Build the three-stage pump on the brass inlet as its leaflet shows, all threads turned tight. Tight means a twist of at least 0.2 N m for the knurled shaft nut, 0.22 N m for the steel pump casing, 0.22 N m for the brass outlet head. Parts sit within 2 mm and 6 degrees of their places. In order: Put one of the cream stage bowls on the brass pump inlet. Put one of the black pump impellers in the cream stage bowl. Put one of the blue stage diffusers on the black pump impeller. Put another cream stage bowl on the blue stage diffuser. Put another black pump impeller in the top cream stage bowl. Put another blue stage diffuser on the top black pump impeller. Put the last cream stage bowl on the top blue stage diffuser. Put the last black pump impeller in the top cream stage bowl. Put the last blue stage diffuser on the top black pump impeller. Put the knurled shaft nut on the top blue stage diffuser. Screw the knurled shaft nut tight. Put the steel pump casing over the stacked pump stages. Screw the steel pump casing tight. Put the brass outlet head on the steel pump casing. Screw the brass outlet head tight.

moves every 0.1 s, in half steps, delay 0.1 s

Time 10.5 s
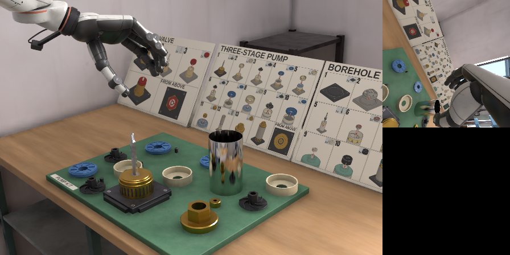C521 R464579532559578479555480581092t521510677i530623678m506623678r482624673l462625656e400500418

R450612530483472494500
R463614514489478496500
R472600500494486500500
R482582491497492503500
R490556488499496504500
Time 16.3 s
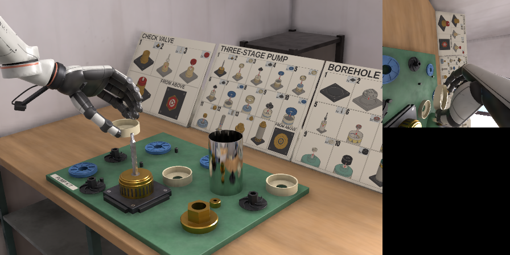C521 R453605536569571484530492595068t521521676i530614678m506607677r482604673l461608655e399504428

R530432402
R532448397t501509500i500492500
R531462401t501508500m500501500
R522498431498502499500
R511528466t501506499i499493499
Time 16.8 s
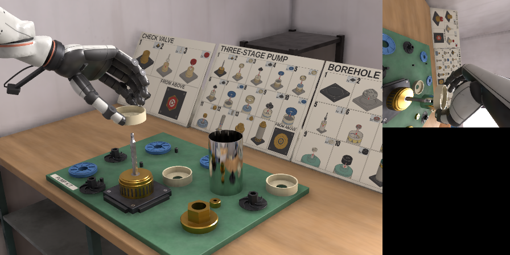C521 R461590510568571485530491595068t521521677i530614678m506607677r482604673l461607655e397497396

R504530489t501505499
hold
Rt501508500i500493500
Rt501510500i500492500
R501502498t502511499m500499500
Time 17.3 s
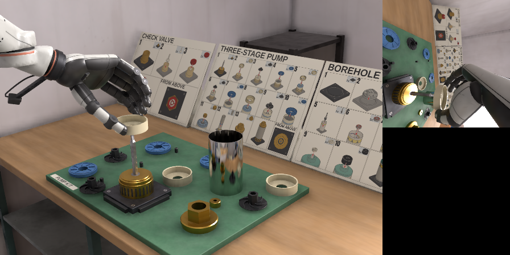C521 R461594509568571483531492595069t521520677i530613678m506607677r482604673l461607655e397497397

R502516501t501510499
R502532501t501508499i499492499
R500550500t501506499i499492499m500501500
R501562498i499493499
R501568498t501506500
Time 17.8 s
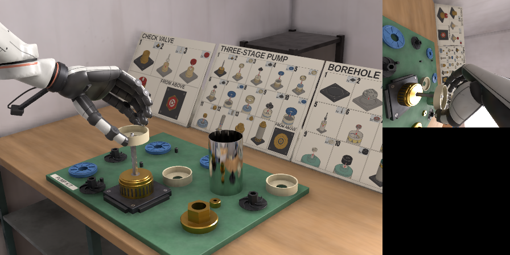C521 R461603509568571483531493595068t522520676i530613678m506607677r482604673l461607655e398498401

R501568498t501508500i500493500
R499568497t501510499i500492499m500499500
R501560498i500491499
R501542498t500510499
R501526498t500509499
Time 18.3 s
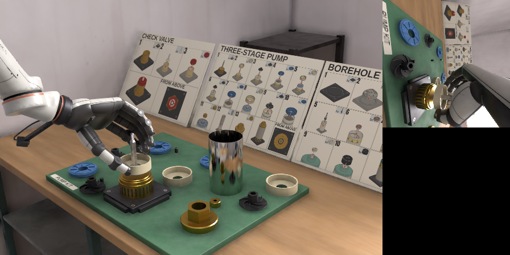C521 R461621509568571483531493595068t522521676i530614678m506606677r482604673l461607655e400499415

R499516497t500508500i500492500
R499512497t501507500
hold
hold
Rt502507499i500493499m500501500
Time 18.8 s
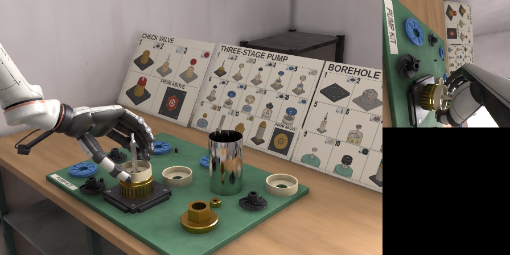C521 R461624509568571483531493595068t521520677i530613678m506606677r482604673l461607655e401500419

Rt501506499i500494499
Rt501504500i500495500
Rt500502500i500498500m500499500
Rt500500501i500501500m500499500r500501500l500501500
Rt500499500i500501500m500501500r500502500l500502500
Rt500498500i500502500m500503500r500503500l500503500
Rt500497500i500502500m500504500r500503500l500503500
Rt500495500i500505500m500508500r500507500l500507500
Rt500493500i500508500m500512501r500516500l501512501
Ri500505500l500513500
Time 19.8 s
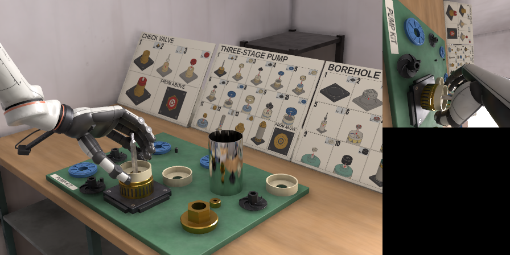C521 R461625509568571483531493595083t521513677i530620678m506616678r482615673l461618656e401500419

Rt501497500m500506500r500508500
hold
Rm500501500
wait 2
R501496498
R501484498
R501470498
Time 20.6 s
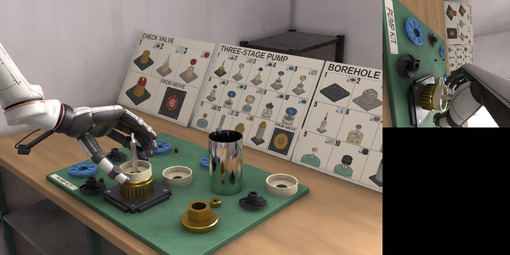C521 R461624509568571483531493595091t522510677i530622678m506622678r482623673l461625655e401500419

R501460498
R501460498
R501474496
hold
R501498498
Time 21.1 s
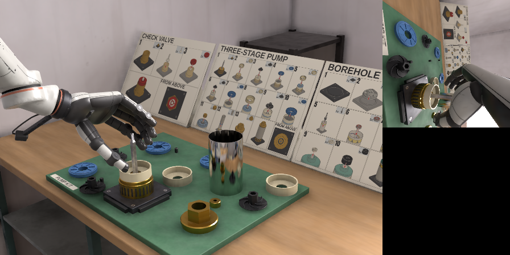C521 R461616509568571483531493595091t522510677i530622678m506622678r482623673l461625655e399499412

hold
R501494498t500503500i500498500m500497500r500497500l500497500
R501472498t500508500i500493500m500492500r500492500l500491500
R501442498t500512500i500489500m500488500r500488500l500488500
R498412499t500511500i500489500m500488500r500488500l500489500
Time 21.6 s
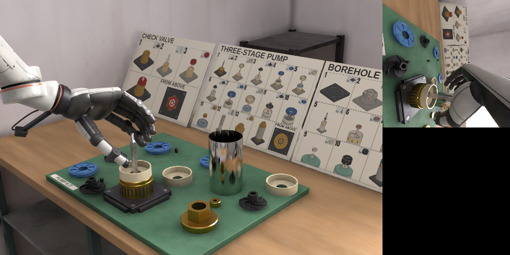C521 R461612509568571483531493595080t522516677i530618678m506617678r482617673l461618655e399499410

R495398509t500510500i500488500m500488500r500488500l500489500
R482420542502506501500t500509500i500487500m500488500r500488500l500489500
R471460577503510499500t500509500i500487500m500488500r500488500l500489500
R464514596503512497500t500510500i500494500m500495500r500494500l500495500
R462550597504512495500t499500500r500496500l500497500
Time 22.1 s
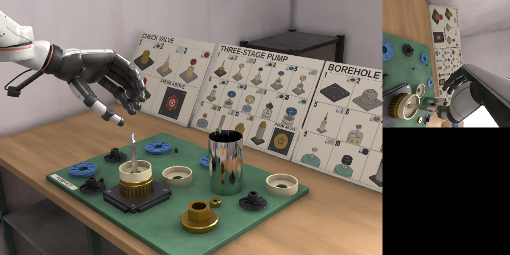C521 R457594521568571481535491593044t522531677i530597678m506597678r482597673l461600655e398498406

R462566597506512496500t500504499i500495499m500497499
R462568595506510496500t500502500i500497500m500497500
R462570595506510496500t500505500m500498500
R462568595507510494500t500503500i500498500
R460566594508510496500t500511498i500495499m500497499
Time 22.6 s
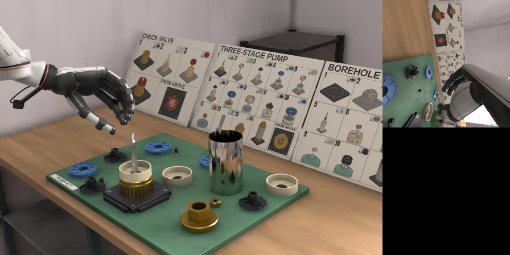C521 R446611547567570476546486588035t522537677i530594678m506594678r482595673l461598655e396510441

R463564587508508496500t500501500i500501500m500501500
R475556561505504498500m500501500
R487546534503502497500
R495524513
hold
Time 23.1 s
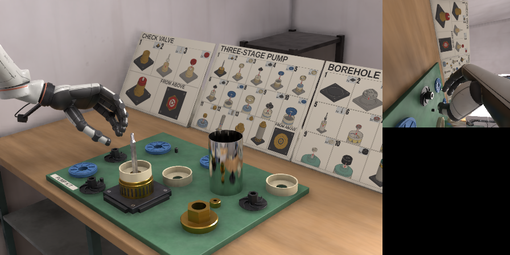C521 R439626564567569473552482583034t522539677i530594678m506594678r482595673l461598655e391529463

hold
hold
R501516498
R501532498502498501500
R501538498
